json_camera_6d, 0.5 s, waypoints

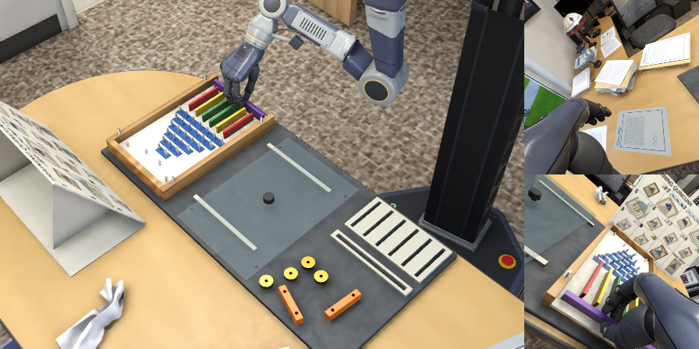R -47 -184 1660, -2 69 72, -74 48 -47, 8, tips 14 35 124, 23 58 125, 6 58 124, -10 43 56, -22 42 51. L 527 10 989, 4 65 76, 58 -64 51, 96, tips 15 12 123, 21 -106 124, 4 -106 125, -13 -107 122, -28 -104 102. Base. Camera 1189, -4 -65 -76
{"right": {"position": [-0.047, -0.184, 1.660], "rotation": [0.675, 0.542, -0.500, -0.737, 0.480, -0.475], "gripper": 0.008, "thumb": [0.014, 0.035, 0.124], "index": [0.023, 0.058, 0.125], "middle": [0.006, 0.058, 0.124], "ring": [-0.010, 0.043, 0.056], "little": [-0.022, 0.042, 0.051]}, "left": {"position": [0.527, 0.010, 0.989], "rotation": [-0.816, -0.418, 0.399, 0.576, -0.636, 0.513], "gripper": 0.096, "thumb": [0.015, 0.012, 0.123], "index": [0.021, -0.106, 0.124], "middle": [0.004, -0.106, 0.125], "ring": [-0.013, -0.107, 0.122], "little": [-0.028, -0.104, 0.102]}, "base": [0.000, 0.000, 0.000]}

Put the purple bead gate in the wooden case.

{"right": {"position": [-0.048, -0.195, 1.624], "rotation": [0.675, 0.549, -0.493, -0.737, 0.478, -0.478], "gripper": 0.023, "thumb": [0.015, 0.030, 0.124], "index": [0.024, 0.068, 0.125], "middle": [0.006, 0.068, 0.125], "ring": [-0.010, 0.041, 0.061], "little": [-0.021, 0.040, 0.056]}, "left": {"position": [0.527, 0.010, 0.989], "rotation": [-0.816, -0.416, 0.400, 0.576, -0.635, 0.515], "gripper": 0.096, "thumb": [0.015, 0.012, 0.123], "index": [0.021, -0.106, 0.124], "middle": [0.004, -0.106, 0.125], "ring": [-0.013, -0.107, 0.122], "little": [-0.028, -0.104, 0.102]}, "base": [0.000, 0.000, 0.000]}
